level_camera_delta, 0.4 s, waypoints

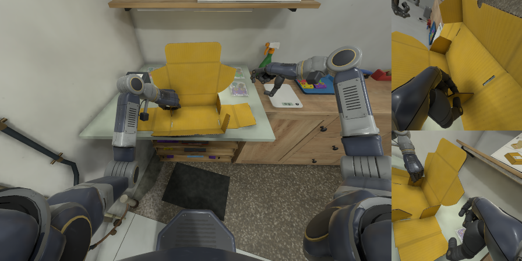R 253 344 475, -33 93 15, -68 -35 65, 33, tips 15 14 109, 15 80 111, 6 43 74, -10 41 66, -21 39 59. L -115 472 487, -5 91 42, -99 0 -13, 0, tips 16 -35 106, 20 -49 107, 7 -46 59, -10 -43 56, -22 -41 51. Base. Camera 507, 0 80 60, 100 0 0

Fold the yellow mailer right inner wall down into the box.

R509501501498505501501t500500500i500500500m500500500r500500500l501500499 L499525501496500499500t505479488i504516488m500500503r500500500l500500500 B500500500
